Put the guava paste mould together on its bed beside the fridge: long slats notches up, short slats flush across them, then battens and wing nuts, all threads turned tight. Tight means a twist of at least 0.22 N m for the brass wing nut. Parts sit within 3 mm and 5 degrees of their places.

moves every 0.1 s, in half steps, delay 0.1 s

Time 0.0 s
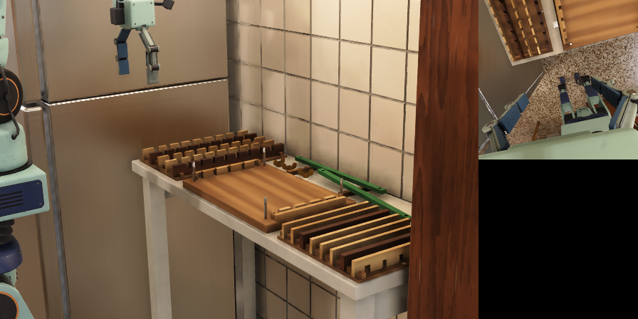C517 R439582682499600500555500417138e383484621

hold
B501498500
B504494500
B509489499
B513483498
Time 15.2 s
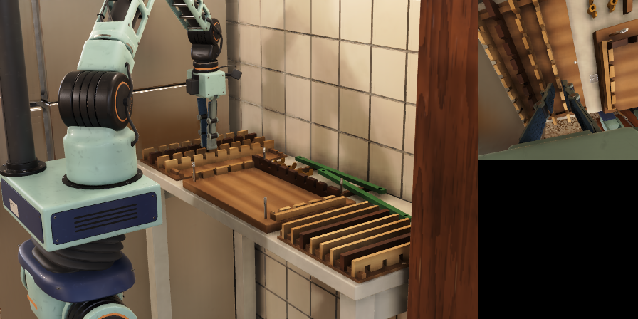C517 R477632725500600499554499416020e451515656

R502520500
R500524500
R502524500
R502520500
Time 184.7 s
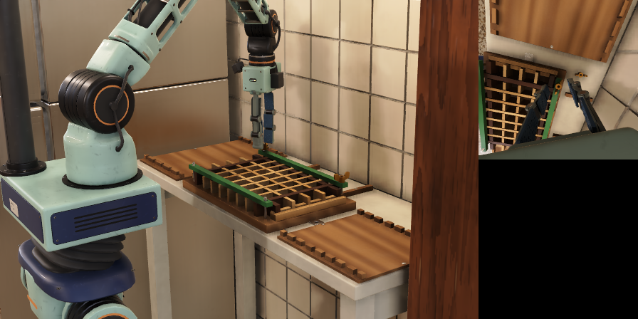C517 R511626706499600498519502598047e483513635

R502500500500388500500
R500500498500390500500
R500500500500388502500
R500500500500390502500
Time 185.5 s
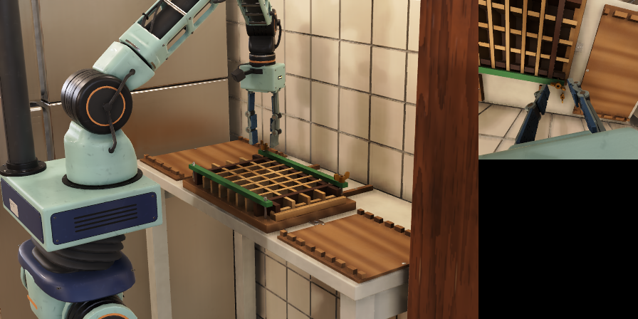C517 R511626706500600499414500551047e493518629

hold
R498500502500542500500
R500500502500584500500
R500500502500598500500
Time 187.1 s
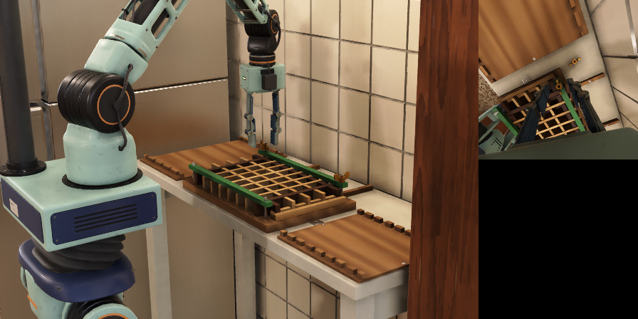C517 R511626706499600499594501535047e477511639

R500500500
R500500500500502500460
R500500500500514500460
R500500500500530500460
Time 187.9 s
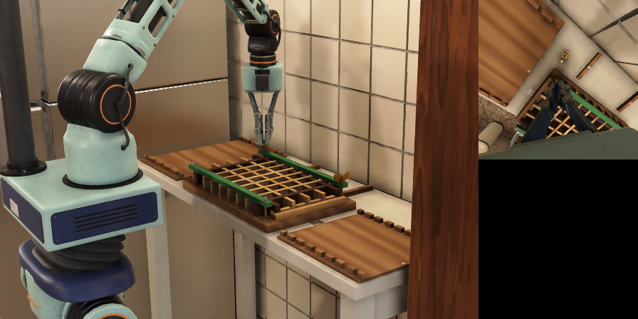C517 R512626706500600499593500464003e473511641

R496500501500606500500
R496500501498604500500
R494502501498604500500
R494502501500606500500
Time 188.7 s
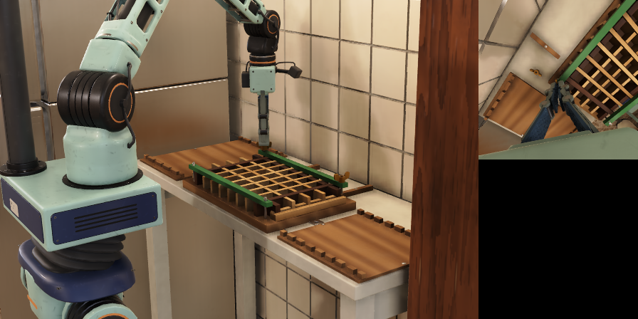C517 R512626706500600499475499403003e462511649

R494502501498606500500
R494502501498606500500
R494502501498604500500
R492502500498604500500
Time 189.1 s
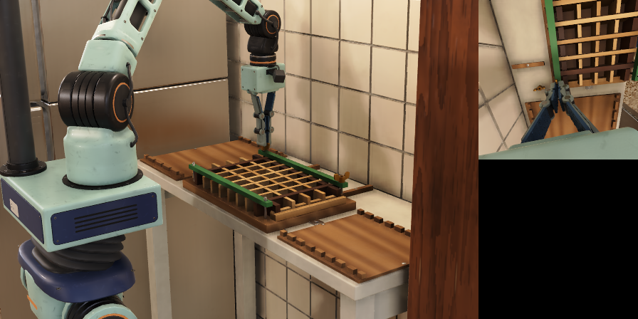C517 R512626706500600499409499458003e456513653

R492502500498604500500
R492502500498606500500
R492504500498604500500
R492504500498598502500
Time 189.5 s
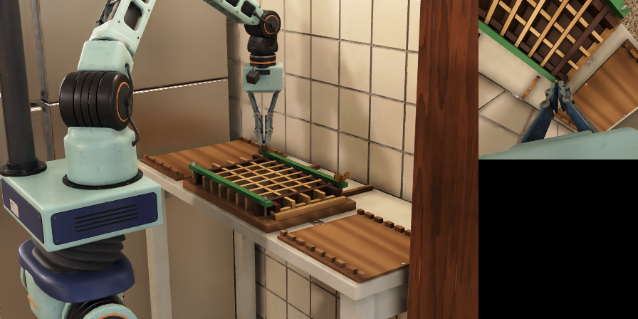C517 R512625706500600499403500526003e451515656

R492504500498562502500
hold
hold
hold
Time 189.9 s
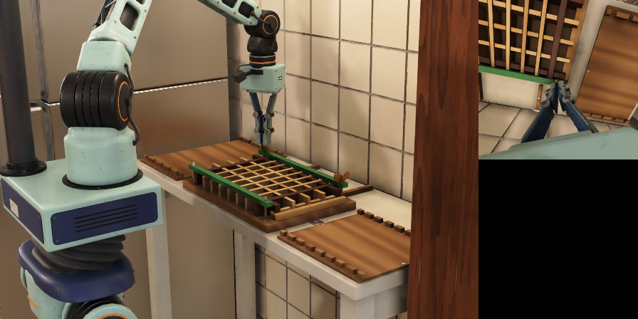C517 R512625706500600499414501551003e449516658

R492502500500454502540
R494502501500406502540
R494502501499388504540
R500504500500386502533
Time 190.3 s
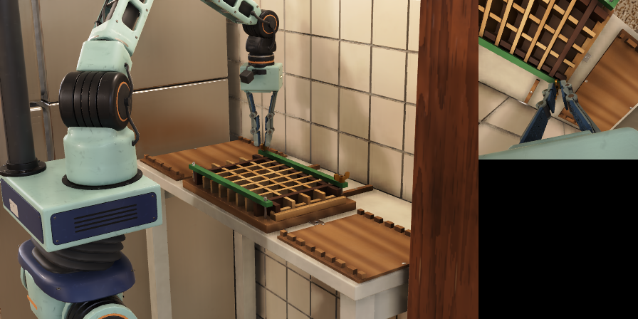C517 R511625706500600498401499488034e453514655

R502504500500386502500
R500500498500390500500
R500498500502388500500
R500498500502388502500
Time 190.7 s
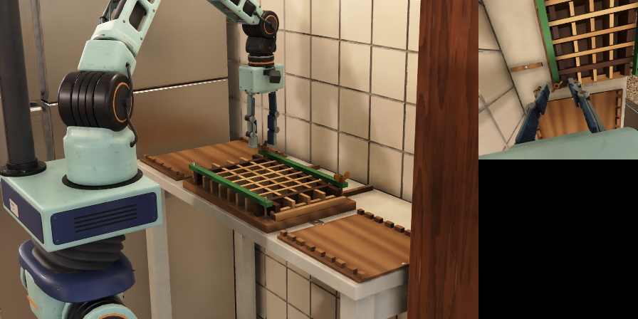C517 R511626706500600498434499425047e458512651

R502500500500388502500
R502500500500390500500
R500498500500390500500
R500498500502388500500
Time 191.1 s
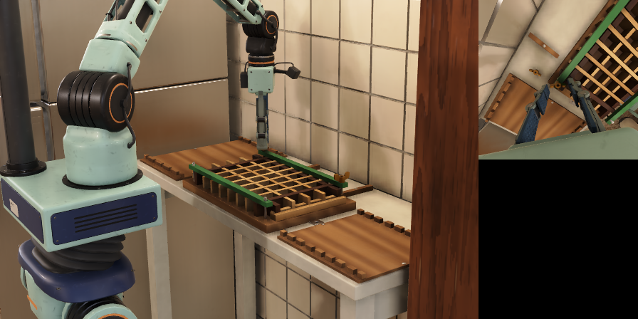C517 R511626706500600498522498402047e464511647

R500500500502388502500
R500500500500388502500
R500500500500388500500
R500500500500388500500
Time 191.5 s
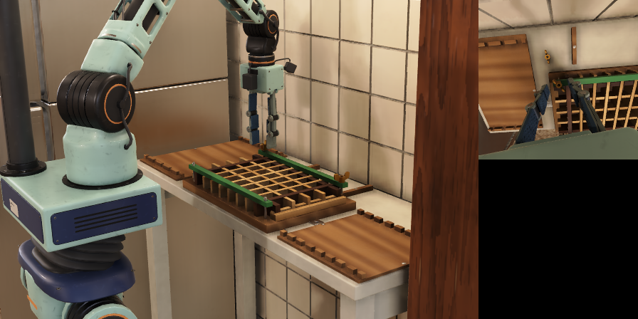C517 R511626706500600499582499442047e470510643

R500500500500388500500
R502500500500390502500
R502500500500390502500
R500500500500388500500
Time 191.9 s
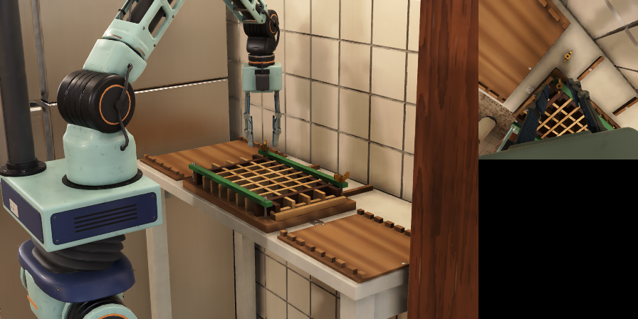C517 R511626706499600499597501522047e476511639

R498500500502388500500
R500500500502390502500
R502500498500390500500
R502500498500390500500
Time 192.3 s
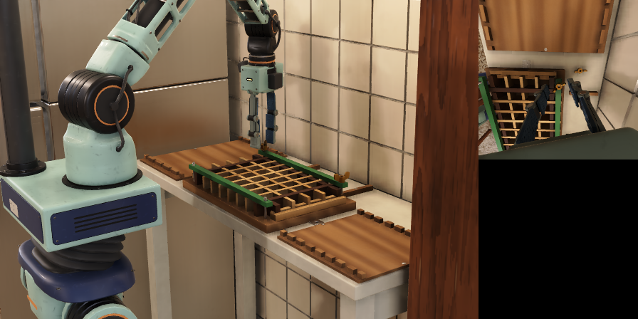C517 R511626706499600499539501592047e482513635

R498500500500388500500
R500500500500388500500
R500500500500390502500
R502500500500390502500
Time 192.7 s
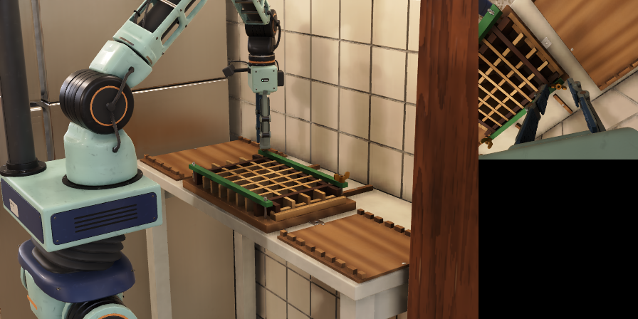C517 R511626706499600498468501595047e488515632

R502500500500388500500
R500500500500396500500
R500500500500436500500
R500502500500478500500
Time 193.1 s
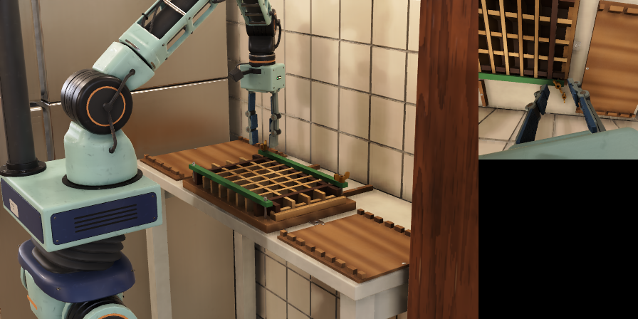C517 R511626706500600498415501552047e493518629

hold
hold
R498500500500514500460
R498500500500532500460
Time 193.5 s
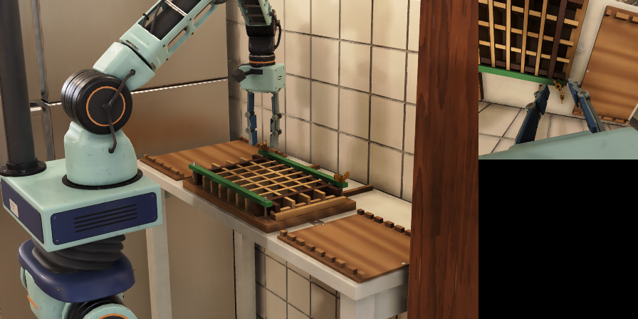C517 R511626706500600498418501557044e492518630

R500500500500564500460
R500500498500594500461
R500500500500606500500
R498498502500608498500
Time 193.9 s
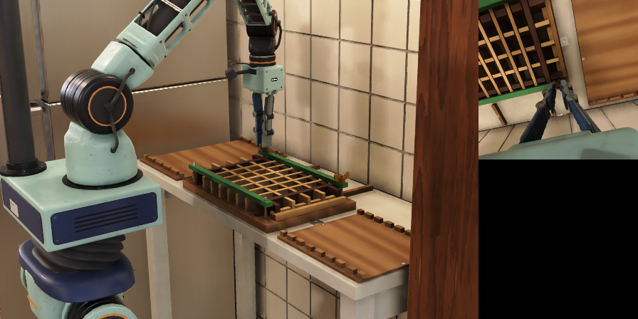C517 R511626706499600498462501593004e488516632

R498498500500610500500
R498500500500610500500
R498500500500608500500
R498500500498608500500
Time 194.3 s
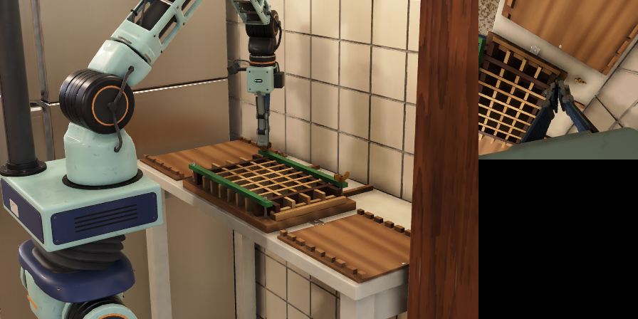C517 R511626706499600500543501590003e483513635

R498500500498608500500
R498500498498608500500
R497500497498610500500
R497500497498610500500
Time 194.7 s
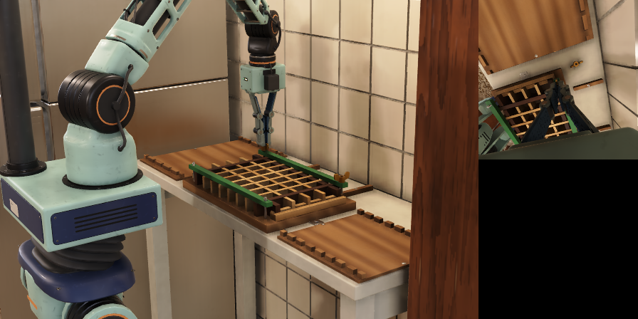C517 R511626706500600500598500521003e477511638

R497500497498610500500
R495500497498610500500e466496523
R495500497498608502500
R495500497498608502500
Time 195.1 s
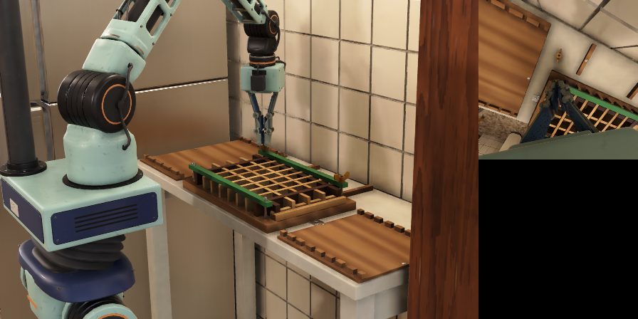C517 R512626706500600500587500450003e470510643

R493500496498608502500
R492500498498608502500
R492500498498608502500
R492500498498610502500
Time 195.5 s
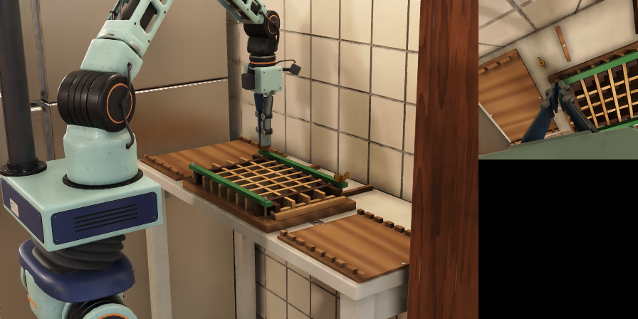C517 R512626706501600499513499401003e465511646

R490500498498610502500
R490500500500610502500
R490500500500610500500
R490502500498608502500
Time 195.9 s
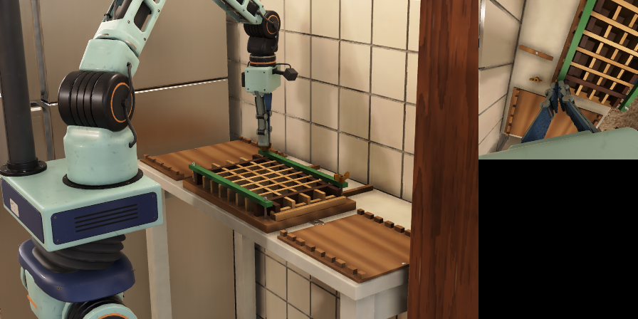C517 R512626705501600499444500417003e459512650

R492502500498608502500
R491502502498608502500
R491502502498608500500
R491502502498608500500
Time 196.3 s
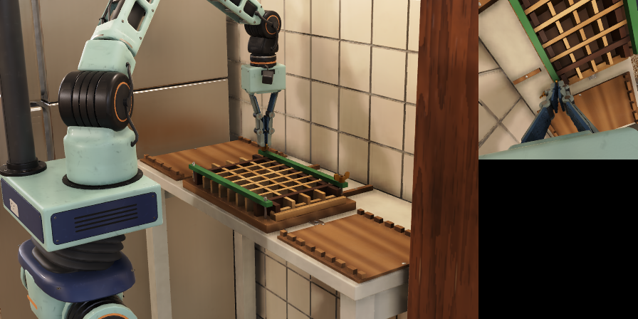C517 R512626705500600499401499484003e454514654

R491502502498608500500
R491502502498602500500
R493502503498564500500
R493502503500522502500
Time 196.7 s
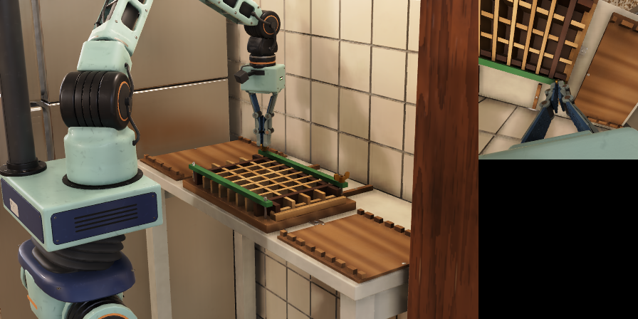C517 R512626705500600498413501550003e450516658

hold
hold
R494502501500452502540e505498497
R494502501500406502540
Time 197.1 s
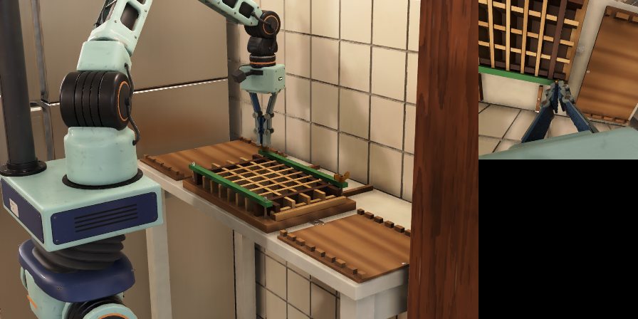C517 R511626706500600499405500531010e450516658

R494502501500386502540
R500502502500386502532
R502502500500386502500
R500500500502388500500
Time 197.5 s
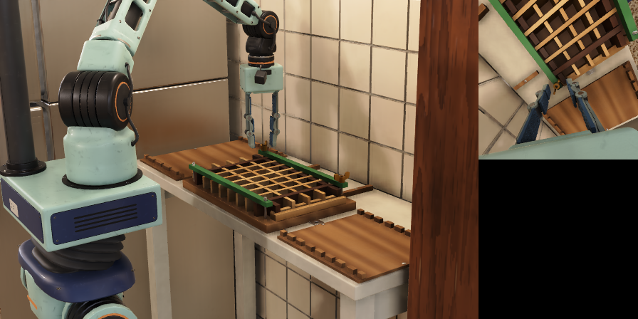C517 R511626706500600498414499449047e455514654

R500500498502388500500
R500498500502388500500
R500500500500388502500
R500500500500388502500
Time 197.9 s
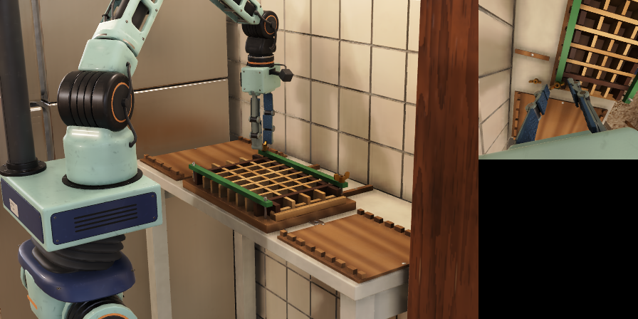C517 R511626706500600498471499404047e461511649

R502498500500388500500
R502498500502388500500
R500500500500390502500
R500500500500390502500
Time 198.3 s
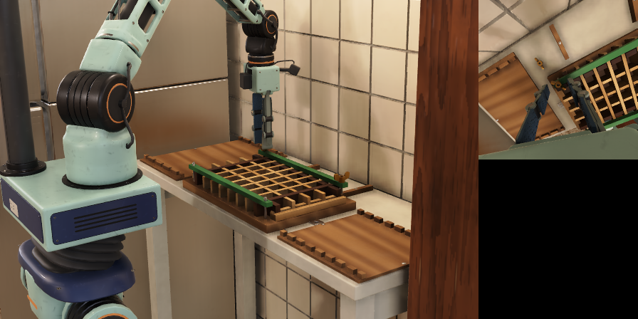C517 R511626706500600499551499414047e467510645

R500500500500390500500
R500500500502390500500
R500500500500388500500
R502500498500388500500
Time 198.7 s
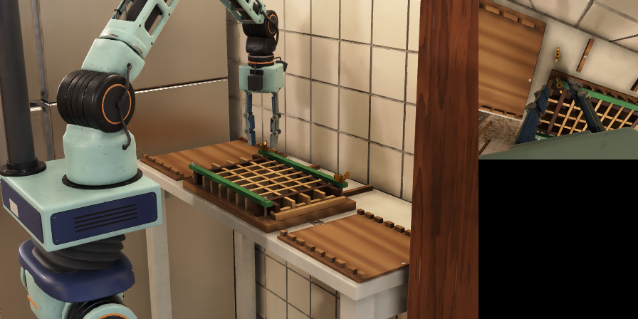C517 R511626706500600499600500491047e472510641

R500500500500388502500
R500500500500390502500
R500500500500388500500
R500500500500388500500
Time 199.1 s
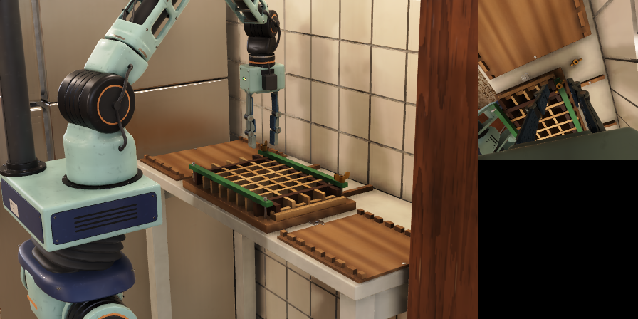C517 R511626706500600499573501568047e478512637

R500500500500390500500
R502500500500390502500
R500500500500388502500
R500500500502388500500
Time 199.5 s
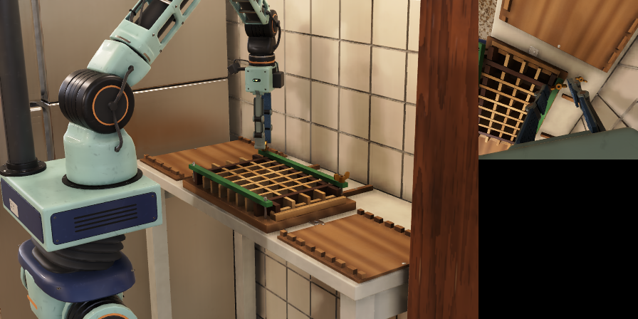C517 R511626706499600498509502600047e485514634

R500500498500388500500
R500500500500388500500
R502500500500390502500
R500500498500398502500
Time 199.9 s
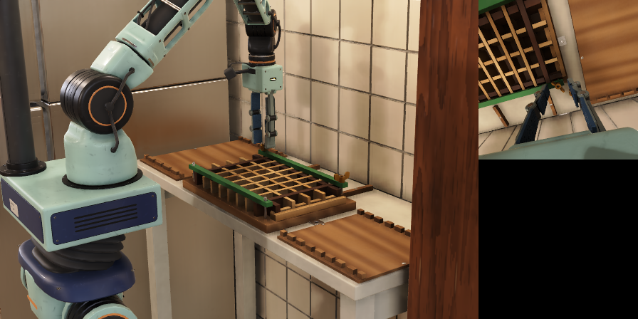C517 R511626706499600498431501573047e491517631

R500500500500436500500
hold
hold
hold
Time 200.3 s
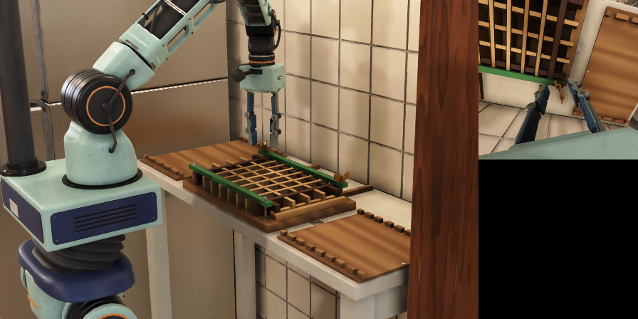C517 R511626706500600498414501551047e492518630

R502502500502514500460
R502502500500532500460
R502502498500564500460
R500500500500592500467
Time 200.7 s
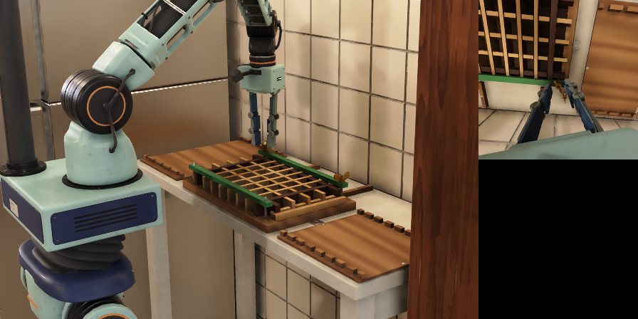C517 R511626706499600499436501577014e491517630

R500500500500606500500
R500502500500610500500
R500502500500610500500
R500502500498608500500
